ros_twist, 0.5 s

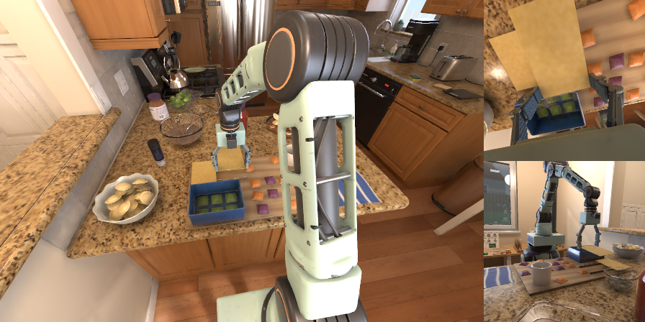R 522 79 1037, -1 1 -100, -1 -100 -1, 107. Base. Camera 2 122 1553, 72 -12 -68, -16 -99 0

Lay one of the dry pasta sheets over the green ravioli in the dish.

twist: {linear: {x: -0.041, y: 0.049, z: 0.021}, angular: {x: 0.16, y: 0.14, z: -0.57}}
gripper: {position: 0.106}
cmd_vel: {linear: {x: 0.000, y: 0.000}, angular: {z: 0.000}}
